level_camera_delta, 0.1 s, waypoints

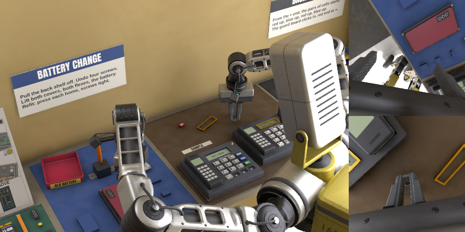R 188 1199 1588, 0 100 0, -100 0 -6, 13. L -127 1049 1115, 0 100 0, 23 0 97, 110. Base. Camera 1235, -1 60 80, 100 1 0

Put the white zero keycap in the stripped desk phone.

R500450420500430500487 L500500500500501500500 B500500500
